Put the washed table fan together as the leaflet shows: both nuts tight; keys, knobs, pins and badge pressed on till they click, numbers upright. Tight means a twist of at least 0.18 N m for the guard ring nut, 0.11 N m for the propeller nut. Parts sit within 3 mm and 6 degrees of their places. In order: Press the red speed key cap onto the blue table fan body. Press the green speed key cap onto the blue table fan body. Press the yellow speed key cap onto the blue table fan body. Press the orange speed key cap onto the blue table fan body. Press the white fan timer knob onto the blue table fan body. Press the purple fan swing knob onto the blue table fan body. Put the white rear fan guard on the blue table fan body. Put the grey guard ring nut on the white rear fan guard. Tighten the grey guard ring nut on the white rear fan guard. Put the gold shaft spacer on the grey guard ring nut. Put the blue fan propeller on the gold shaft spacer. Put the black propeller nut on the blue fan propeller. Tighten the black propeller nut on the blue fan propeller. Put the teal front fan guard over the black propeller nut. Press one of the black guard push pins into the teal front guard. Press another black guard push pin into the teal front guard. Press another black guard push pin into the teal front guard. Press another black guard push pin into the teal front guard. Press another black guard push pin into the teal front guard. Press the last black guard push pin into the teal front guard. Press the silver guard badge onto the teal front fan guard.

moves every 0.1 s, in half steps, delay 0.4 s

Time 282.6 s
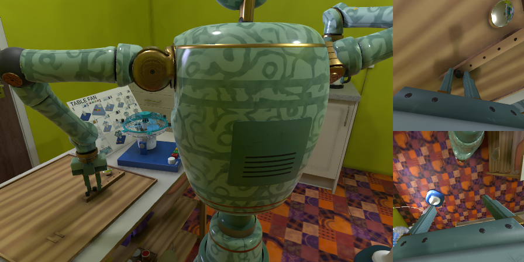C523 R622546486500600501409500541110e664496426 L406637440500600500595500531014e394522402

L500476500
L501450502
L506426508
L518416518500502500500
L534422537
L548434552
L557440561
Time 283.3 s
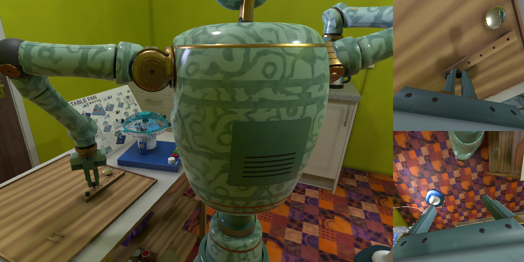C523 R621546486500600501409500541110e664496426 L406630441500600500595500531014e394517402

L559440564
L559440564
L559442564500500500500
L559444564
L558444563500498500500e503662528
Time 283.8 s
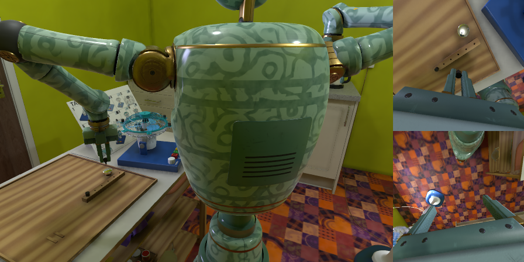C523 R622546486500600501409500541110e664496426 L419609454500600500595500530014e395509403

L559448564e516662559
L563452572
L566458574501502502500
L565464572
L555486560
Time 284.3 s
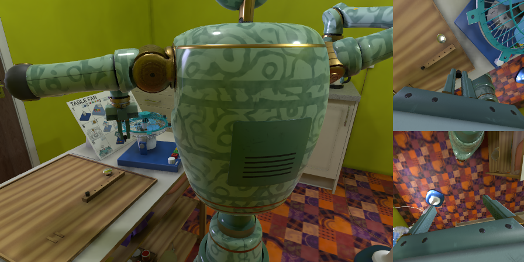C523 R621546485500600501409500541110e664496426 L433596469501600500595499532014e394532406

L543508546
L526518525
L508516507
L500510500
L499504498
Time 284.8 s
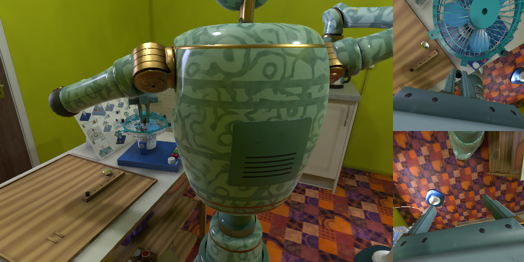C523 R622546486500600501409500541110e664496426 L450589487500600500595500531014e403553436

hold
hold
L498508501
L497516499
L499524498
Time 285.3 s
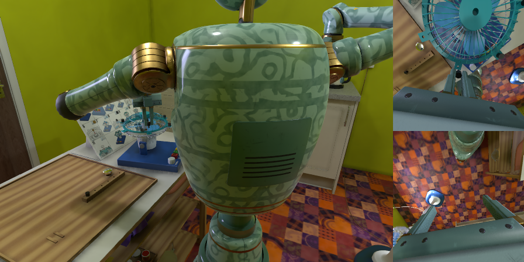C523 R622546486500600501409500541110e664496426 L451591488500600500595500531014e404555436

L500526500
L500522500e510522493
L502514499
L500508500
L500504500
hold
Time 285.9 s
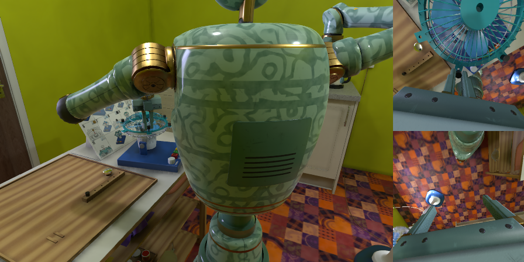C523 R622546486500600501409500541110e664496426 L450597488500600500595500531014e406560435

hold
L500508500
L500516500
L500520500
L500522500
L500520500
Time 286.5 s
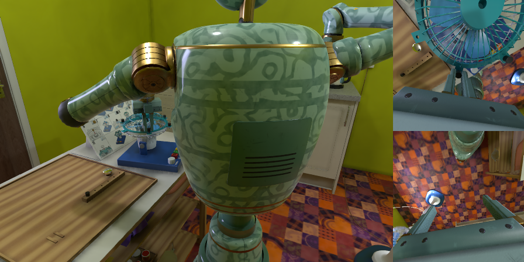C523 R622546485500600501409500541110e664496426 L450598488500600500595500531014e406561434

hold
hold
hold
L500504500
L500498500
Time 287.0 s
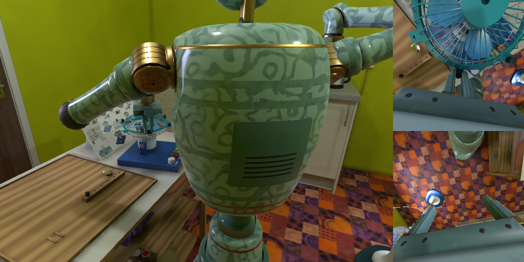C523 R622546485500600501409500541110e664496426 L450600488500600501595500531014e407562433

L500496500
hold
L500494500
hold
L500496500
hold
L500498500
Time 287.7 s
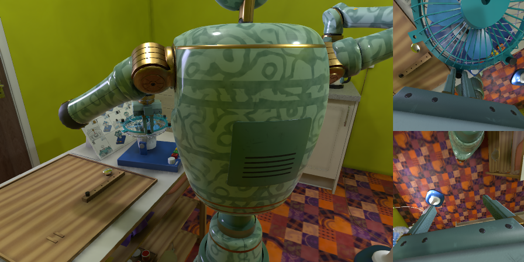C523 R621546486500600501409500541110e664496426 L450600488500600500595500531014e406562433

hold
hold
L500498500500500500512
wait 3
L502488499
L502468499
L493452490
L479446475
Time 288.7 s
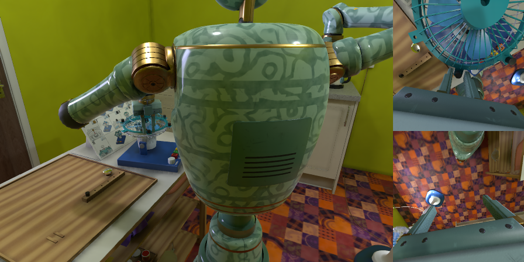C523 R622546486500600501409500541110e664496426 L450600488500600500595500531026e406562433

L461462457
L445498436e469468411
L435526423
L434534421e469416384
L437534424e470344410
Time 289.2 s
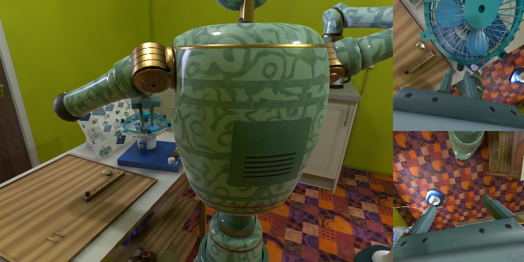C523 R622546486500600500409500541110e664496426 L449591486500600500595500531026e403554433

L443534430e485306443
L443534435
L438538430
L436546427
L437550428
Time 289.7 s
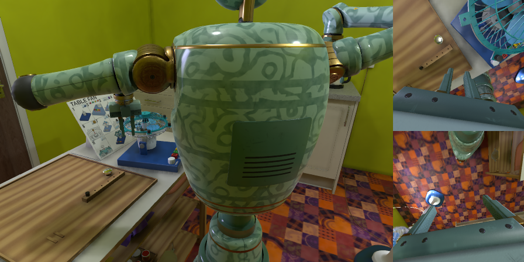C523 R621546485500600501409500541110e663496426 L433596467500600500595500531026e394533407

L438552430
L440552429
L444554432
L454560445
L468560462
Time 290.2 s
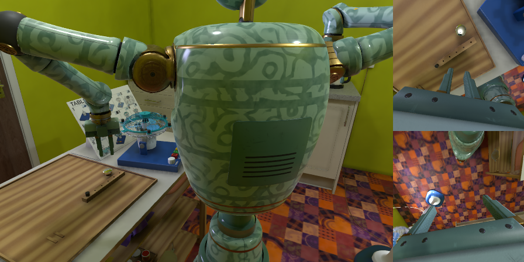C523 R622546485500600501409500541110e664496426 L415609447500600500595500530026e397501401

L484544481
L495524494
L500510500500500500500
hold
hold
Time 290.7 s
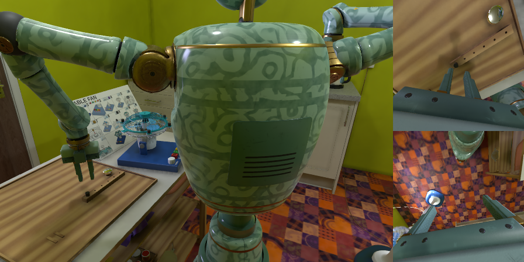C523 R621546485500600501409500541110e664496426 L403623434500600500595500530026e397504400

L502522499
L502544499
L502550499
L500540500
L500522500
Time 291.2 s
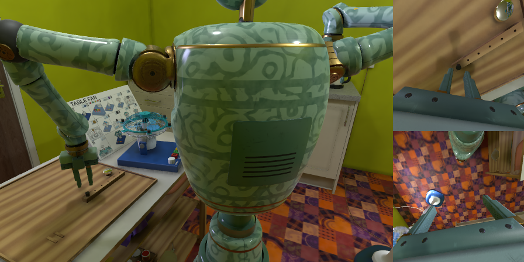C523 R622546486500600501409500541110e664496426 L402626433500600500595500530026e396507400

hold
hold
L500500500500498500474
hold
L500500500500500500500
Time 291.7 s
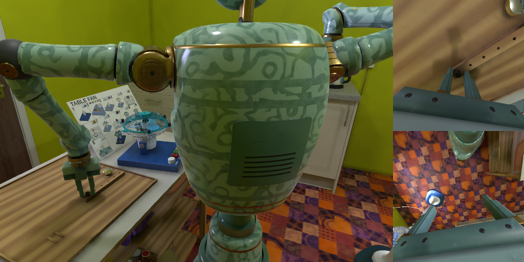C523 R621546486500600501409500541110e664496426 L402637433500600500595500530026e394517401

hold
hold
hold
L502476499
L501450502
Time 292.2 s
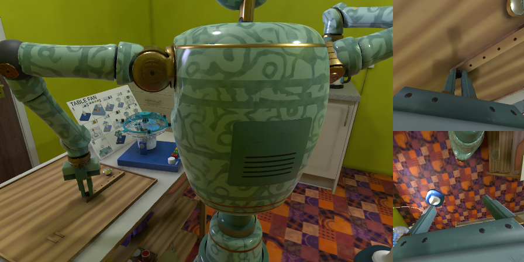C523 R622546486500600501409500541110e664496426 L402637433500600500595500531014e394518401

L503428510500506500500e512438492
L508418525500514500500
L518426549500524500500
L524440571499534498500
L528448582499540498500
L528450582502542499500
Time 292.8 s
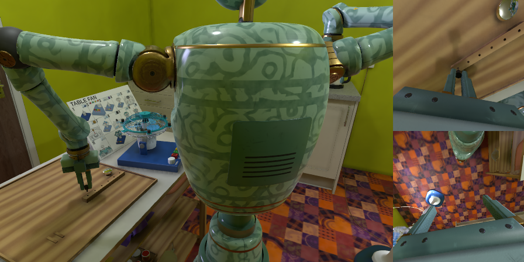C523 R622546486500600501409500541110e663496426 L403625434499600500596501528014e396506400

L526448583502542499500
L527448585500542500500
L527450585500540500500
L527450585500540500500
L526450583503540501500
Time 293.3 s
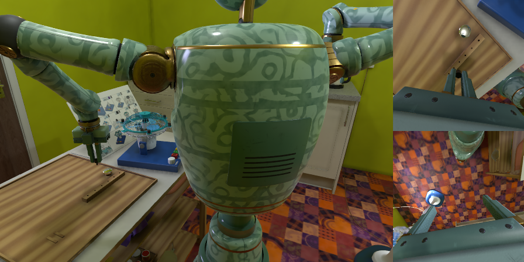C523 R621546486500600501409500541110e663496426 L409611452500600500600500499014e396505401

L526450583503540501500e511650553
L527448585501540502500
L528452587499540503500
L525476572501534502500
L519500555501526502500
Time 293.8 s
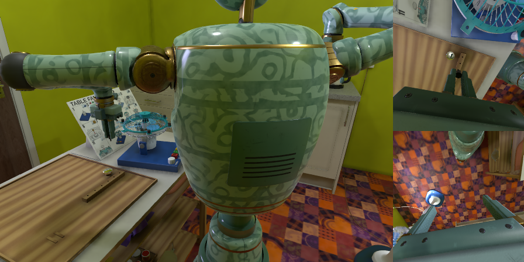C523 R621546486500600501409500541110e664496426 L417596476501600500591500459014e394537409

L510514529501514502500
L504516509
L500510500502500499500
hold
hold
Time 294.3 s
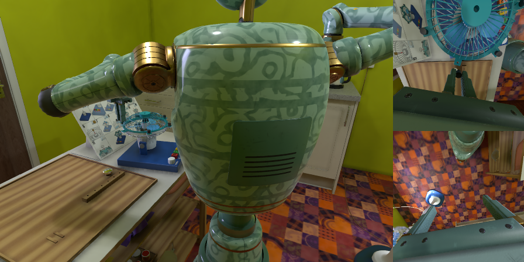C523 R622546486500600500409500541110e664496426 L423589493500600500576500435014e399550426

hold
L499508498
L498518496
L499524498
L500526500
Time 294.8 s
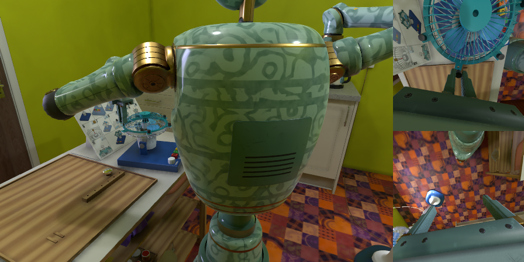C523 R622546486500600501409500541110e664496426 L423591494500600500574500433014e400552427

L500522500
L500516500
hold
hold
hold
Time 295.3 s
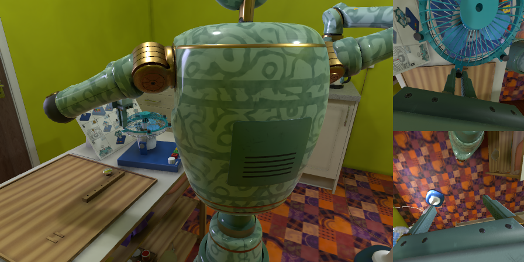C523 R622546486500600501409500541110e664496426 L423596494500600500574500433014e401555426

L500510500
L502516499
L500522500
L500522500
L500520500
hold
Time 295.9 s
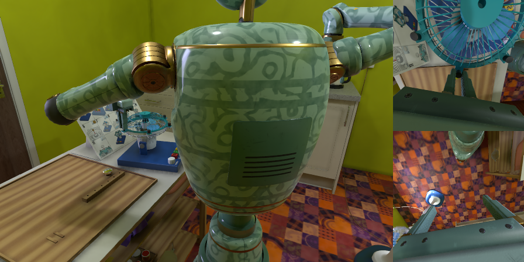C523 R622546485500600501409500541110e664496426 L423598494500600500574500433014e402556426

hold
L501506497
L501498497
L501496497
L502494499
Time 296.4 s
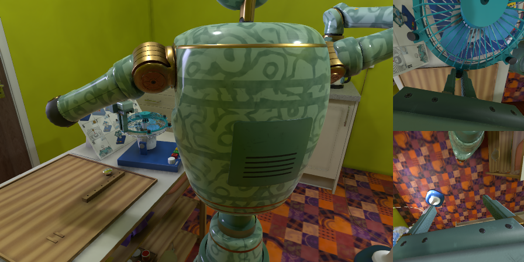C523 R622546485500600501409500541110e664496426 L423600494500600501574501433014e402557426

hold
hold
L501496497
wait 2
L501496497500500500512
hold
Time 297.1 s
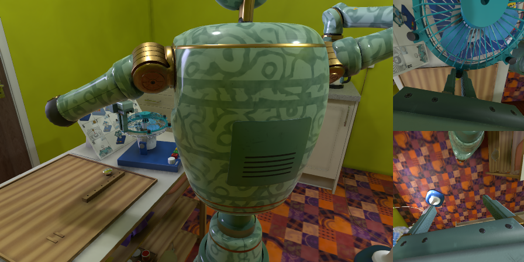C523 R621546486500600500409500541110e664496426 L423600494500600500574500433014e402557426

hold
L500500500
L498490501
L500470500
L494454492500494500526
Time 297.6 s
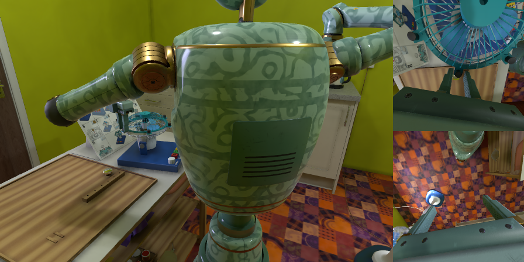C523 R622546485500600501409500541110e664496426 L423599494500600501574501433026e402556425

L485452479498480501500
L472478462497462499500
L460524446499444498500e482468433
L454560440500434500500
L456578444500428500500
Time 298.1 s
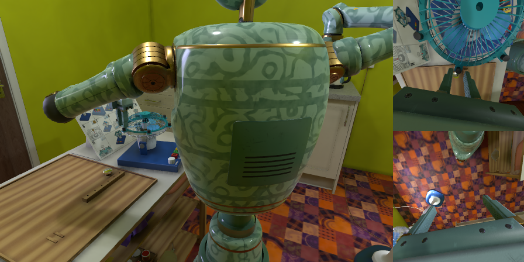C523 R622546486500600501409500541110e664496426 L422592493500600501577501436043e399550425

L465586453500428500500
L472594462500428500500
L479594470500436500500
L485590479500452500500
L491572487500470500500
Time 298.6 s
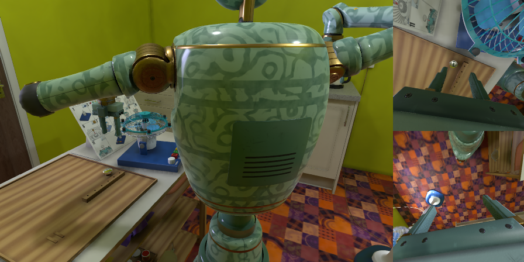C523 R621546485500600501409500541110e664496426 L412604479500600500599500487052e395542408

L496546493
L501522497
L502508499
hold
hold
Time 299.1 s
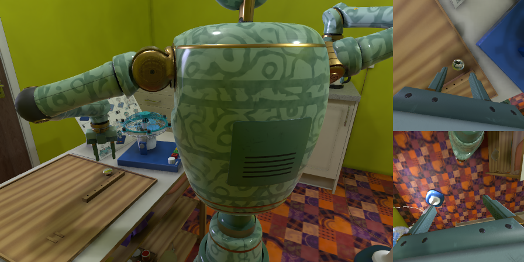C523 R621546486500600501409500541110e664496426 L407625473500600500595500530052e397547406

L501522502
L503544501
L503550501
L500540500
L500522500
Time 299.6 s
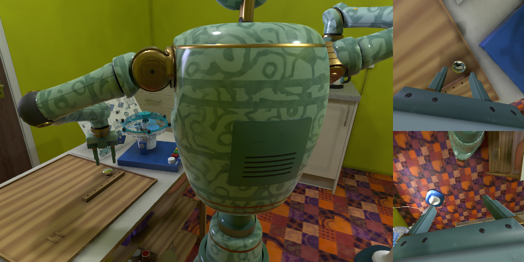C523 R622546486500600501409500541110e664496426 L407628473500600500595500531052e398549406

L500506500
hold
L500500500500500500460
L500500500500500500460
L500498500500500500460
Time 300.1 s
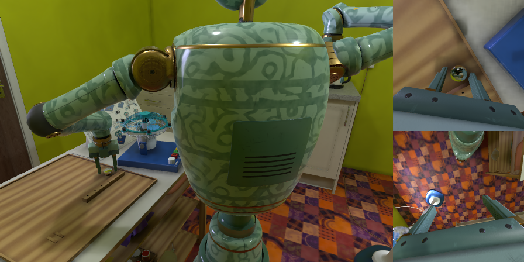C523 R622546486500600501409500541110e664496426 L407638473500600500595500530052e401557406

L500498500500500500490
L500498500500500500490
L500500500500500500490
hold
hold
hold
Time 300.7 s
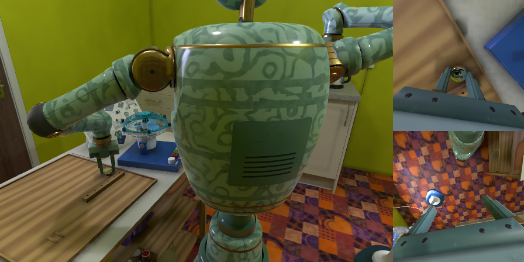C523 R622546486500600501409500541110e664496426 L407638473500600500595500530036e401557406

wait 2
L502476499
L502450499
L501420502
L505402506
L512392514
L517390521
L521392525
L523394529
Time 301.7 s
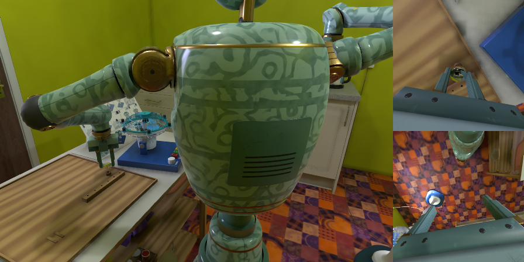C523 R621546486500600501409500541110e664496426 L408626474500600500595500530036e397546406

L530400537
L538408546
L547418557
L556428568
L562436574
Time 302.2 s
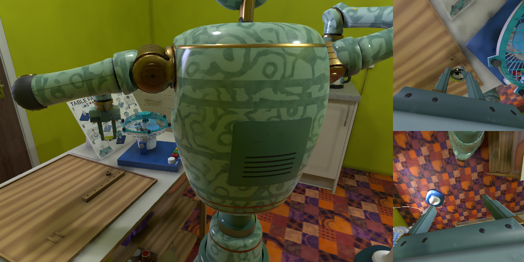C523 R622546486500600501409500541110e664496426 L412600479500600500595500531036e395539409

L564444578
L565450577501500502500
L565456577e532464596
L559474569e533470580
L547496555e531492558
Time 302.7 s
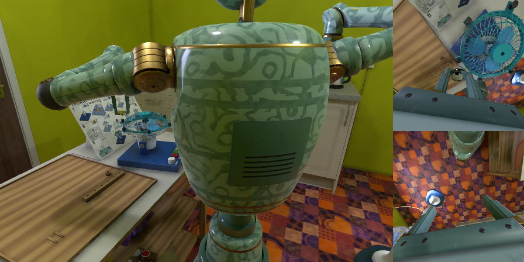C523 R621546486500600501409500541110e664496426 L427578497500600500595500531036e400544436

L527516531
L507522510
L499516498
hold
hold
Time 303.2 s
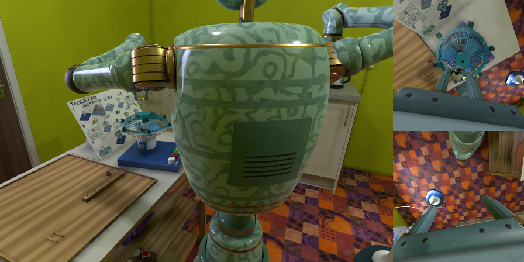C523 R622546486500600500409500541110e664496426 L442571514499600500595501531036e408539455

hold
L499528503
L500554504
L502554504
L501538502
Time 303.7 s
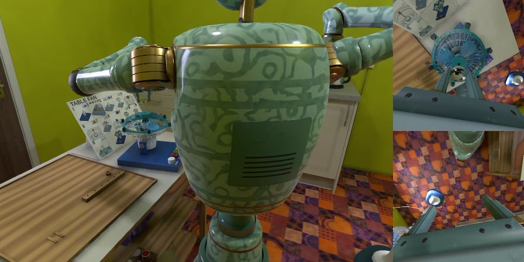C523 R622546486500600501409500541110e664496426 L442574515500600500595500531036e408541455

L500528500
L499524498
L499524498
L500528500
L500522500
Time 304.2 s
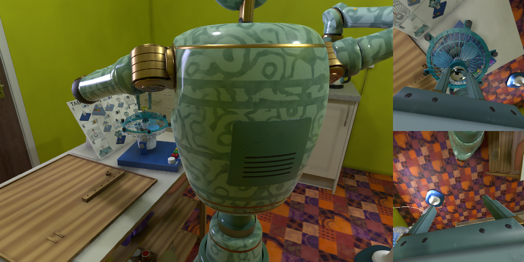C523 R621546486500600501409500541110e664496426 L442584515500600500595500531036e410548454

hold
hold
L500508500
L500496500
L500492500
